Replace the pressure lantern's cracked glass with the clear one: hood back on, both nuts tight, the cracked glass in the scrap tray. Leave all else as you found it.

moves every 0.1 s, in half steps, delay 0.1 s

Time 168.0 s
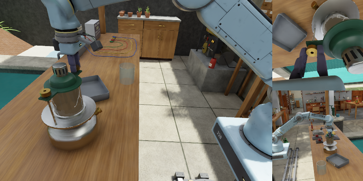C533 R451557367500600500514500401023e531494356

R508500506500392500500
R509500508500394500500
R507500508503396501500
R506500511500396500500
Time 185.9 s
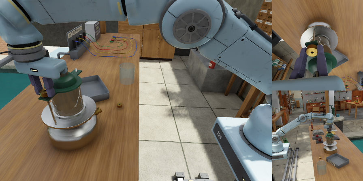C533 R440557333500600500400500504023e522505326

R503500491502390499500
R503500491502390499500
R506500492502390499500
R508500493502390499500
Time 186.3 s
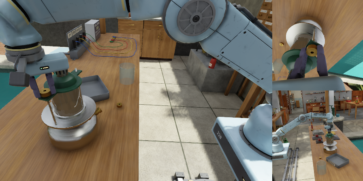C533 R441557331500600500430500429023e522503328

R510500497502390499500
R510500499502390499500
R511500501502392499500
R511500503502390499500
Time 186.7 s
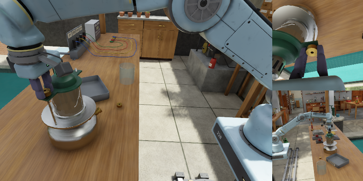C533 R443557330500600499505499400023e524499332

R510500505502390499500
R509500508503392501500
R507500508503392501500
R506500511503392501500
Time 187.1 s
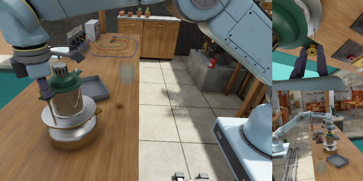C533 R446557331500600500577500436023e526497336

R504500511503396501500
R503500510503408501500
R501500508500428500500
R500500506500460500500
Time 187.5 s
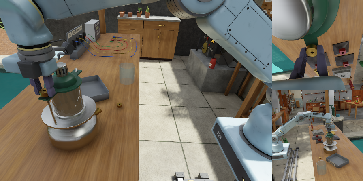C533 R446557333500600500600500498023e527496340

R499500504500484500500
hold
hold
R501500502500502500510
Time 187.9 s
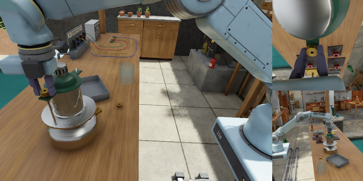C533 R446557333500600500600500505023e527497341

hold
hold
hold
R501500497500510500500
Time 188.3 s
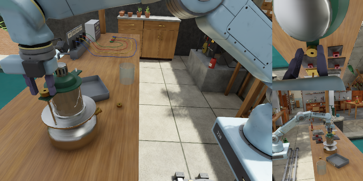C533 R446557334500600500600500505033e527496341

R504500494500532500500
R507500489500558500500
R502500487500584500500
R496500487500602500500
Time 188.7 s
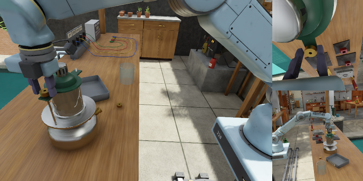C533 R447557332500600500593500464033e527495338

R492502488500606500500
R490500488500610500500
R487500492501608502500
R486500494500610500500
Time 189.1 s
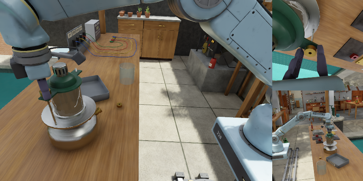C533 R445557330500600500538500408033e526497332

R484500497498612501500
R484500501500610500500
R485500505500612500500
R485502507500612500500
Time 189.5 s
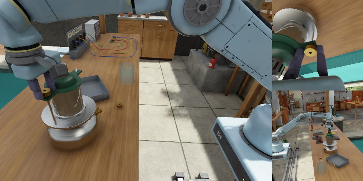C533 R441557330500600500457500410033e523503328

R488502510498614501500
R491500511498610501500
R494500514500612500500
R497500516500612500500
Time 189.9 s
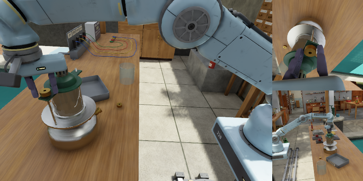C533 R439557332500600500403500474033e520507327

R500500515498608501500
R503500516498610501500
R504502513500606500500
R508502512500606500500
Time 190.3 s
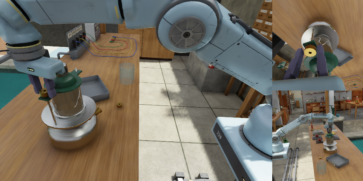C533 R440557335500600500415500553033e520507325

R512500511500606500500
R512498511501608502500
R512500505499606503500
R515500500498606501500
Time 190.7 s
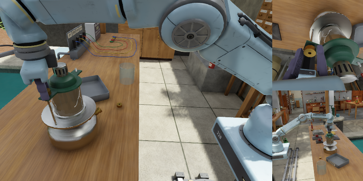C533 R442558337500600500479500598033e522505321

R512498498500592500500
R507500496500572500500
R505500496500546500500
hold
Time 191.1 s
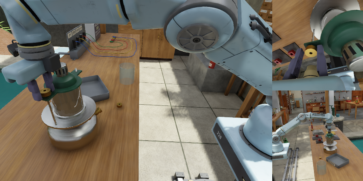C533 R444558337500600500533500594033e523504317

hold
hold
hold
R500500500501500502484
hold
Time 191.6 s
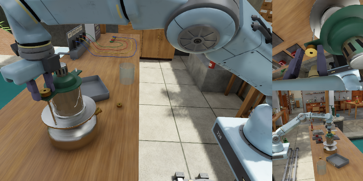C533 R444558337500600500534500594033e523504316

R500500500500500500500
hold
hold
hold
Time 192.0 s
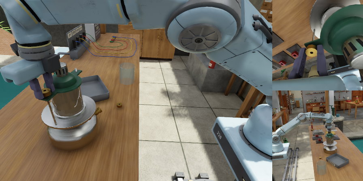C533 R444557336500600500534500594025e523504316

hold
R498500501500482500490
R496500499500456500500
R492500501500430500500
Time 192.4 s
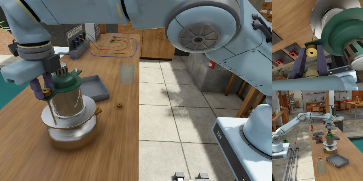C533 R444557336500600500525500597025e523504317

R489500499502406499500
R489500497502394499500
R490500495502392499500
R491500492502392499500
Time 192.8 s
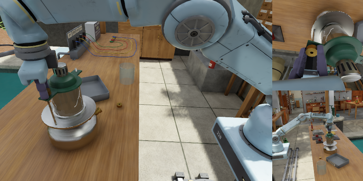C533 R442557336500600499456500590024e522504321

R493500492502390499500
R495500491502390499500
R499500490502390499500
R501500489502392499500
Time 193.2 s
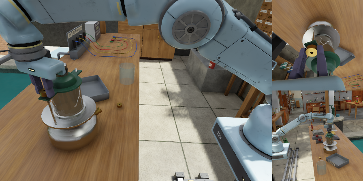C533 R440557334500600500402500518024e521505326

R503500489502390499500
R505500490502390499500
R508500491502388499500
R508500493502392499500
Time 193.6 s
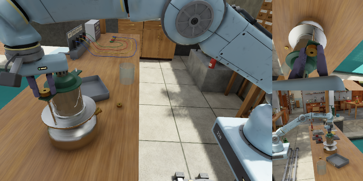C533 R441557331500600500420500440024e522503328

R511500494502390499500
R511500496502392499500
R513500500502392499500
R511500503502390499500
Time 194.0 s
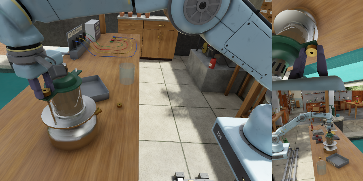C533 R443557330500600499490499400024e524500331

R512500505502390499500
R510500505502390499500
R509500508502392499500
R507500510503392501500
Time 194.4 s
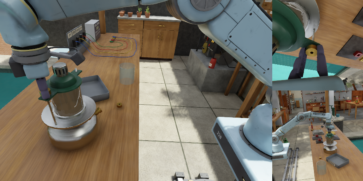C533 R445557331500600499566499425024e526497335

R506500511503394501500
R504500511503396501500
R501500510501404502500
R499500509501422502500
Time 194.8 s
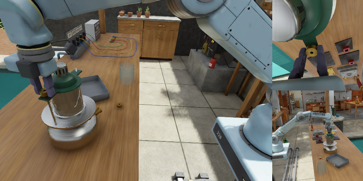C533 R446557333500600500600500492024e527496340

R498500507500446500500
R499500503500474500500
hold
hold
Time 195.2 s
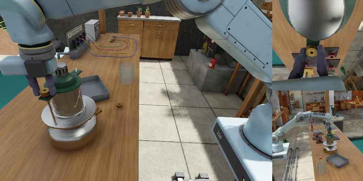C533 R446557334500600500598500518024e527497341

R498500501501502502510
R498500501501502502508
R498500501500500500500
hold
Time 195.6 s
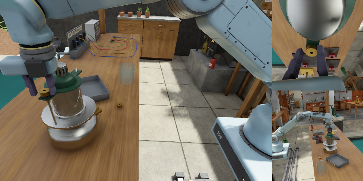C533 R446557334500600500599500517033e527496341

R498500501500504500500
R503500497501524502500
R506500494501548502500
R505500490500574500500
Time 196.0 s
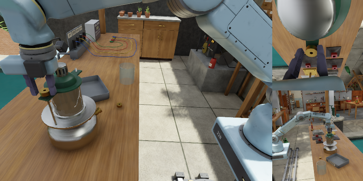C533 R447557333500600500600500500033e528495340

R498500488498594501500
R493500485498604501500
R491498486500610500500
R490500488500612500500
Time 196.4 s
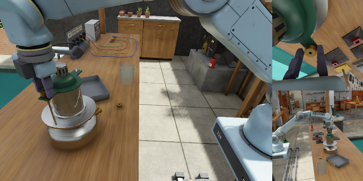C533 R446557331500600500579500439033e527495337

R487502492500610500500
R486500496500608500500
R484502497500608500500
R485500500500612500500
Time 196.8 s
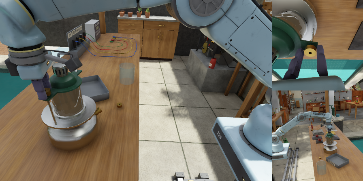C533 R443557329500600501498501400033e524500330

R487500504498610501500
R487500506498610501500
R488500510500608500500
R489502512500610500500
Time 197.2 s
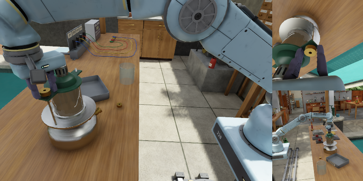C533 R441557330500600500432500426033e522503328

R492502513498610501500
R496500514498610501500
R501500516500610500500
R503500516500608500500
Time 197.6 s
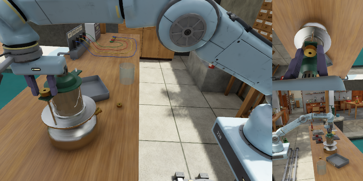C533 R439557334500600500401500511033e520507326

R505500515498608501500
R506500513498604501500
R510500512500608500500
R511500509500608500500
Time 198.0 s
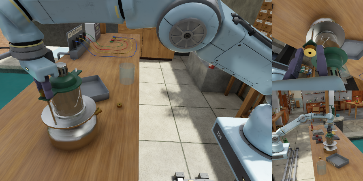C533 R441557337501600500439501579033e521506324

R514500504501610502500
R515500501501608502500
R512498498498598501500
R508500498498578501500
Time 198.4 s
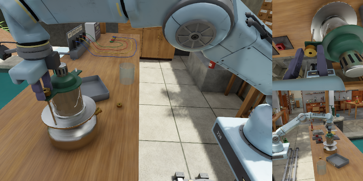C533 R444557337500600499514501599033e523504318

R505500496500548500500
hold
R500500500500504500500
hold
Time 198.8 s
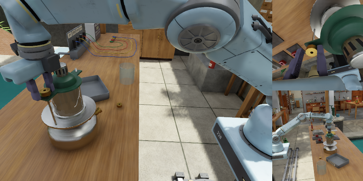C533 R444557336500600499535500594033e523504316

R500500500500500500484
hold
hold
R501500502
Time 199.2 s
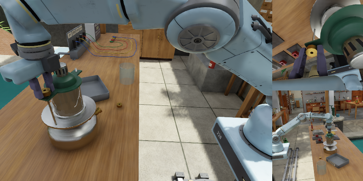C533 R444557336500600499535501594024e523504317

hold
hold
R501500502500500500490
R499500503502484499500
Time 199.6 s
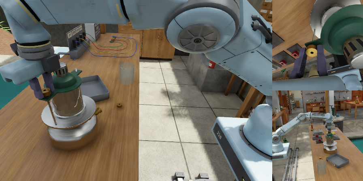C533 R444557336500600499535501594024e523504316

R496500501502460499500
R494500502500430500500
R492500501500406500500
R491500499502394499500
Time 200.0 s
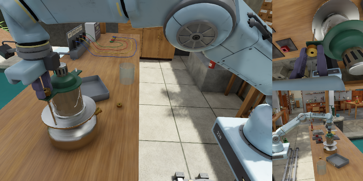C533 R443557336500600499487501599023e523504320

R491500497502390499500
R492500494502388499500
R494500494502388499500
R496500493502390499500
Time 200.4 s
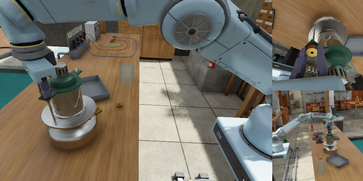C533 R441557335500600499418500558023e522505325

R497500490502390499500
R499500490502390499500
R501500491502390499500
R503500491502390499500
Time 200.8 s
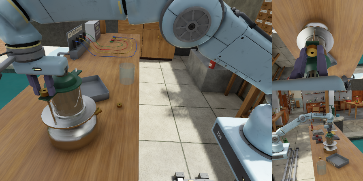C533 R440557333500600500402500479023e522505327

R506500492502392499500
R506500494502392499500
R509500495502388499500
R510500497502388499500
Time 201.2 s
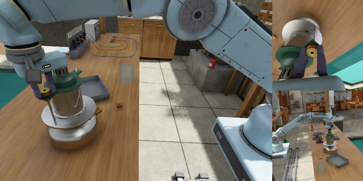C533 R442557331500600500450500414023e523502329

R510500499502392499500
R511500501502392499500
R509500503502390499500
R510500505503390501500
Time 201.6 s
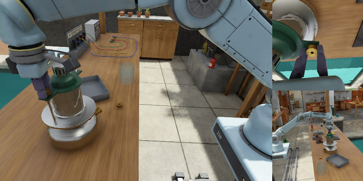C533 R444557330500600500529500404023e525499333

R508500506503392501500
R507500508502396499500
R505500509500394500500
R503500510500394500500
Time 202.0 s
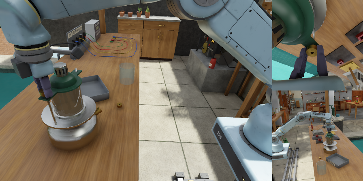C533 R446557332500600500589500455023e526497338

R503500510503402501500
R501500508501420502500
R500500506500442500500
R501500504500472500500
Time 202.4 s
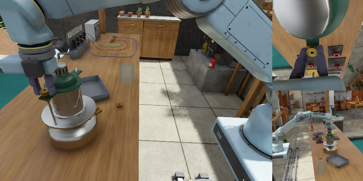C533 R446557334500600500599500514023e527496341

R500500500500492500500
hold
hold
R500500500500502500510
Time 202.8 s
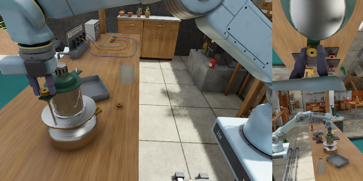C533 R446557334500600500598500517023e527497341

hold
R500500500500500500500
hold
R502500499500510500500
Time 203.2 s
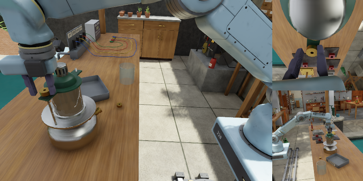C533 R446557334500600500599500517033e527496341

R507500496500532500500
R508500491500558500500
R503500489500584500500
R496500489500598500500
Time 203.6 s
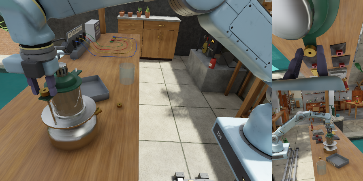C533 R447557332500600500597500476033e528495339

R494500487500604500500
R492500488500606500500
R488500489500608500500
R485500492500610500500
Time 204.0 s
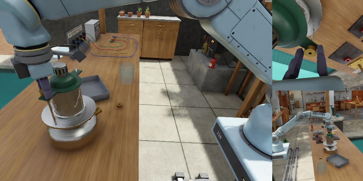C533 R445557330500600500550500414033e526497333

R486502496500608500500
R485502499500606500500
R485500500500608500500
R485500505500608500500
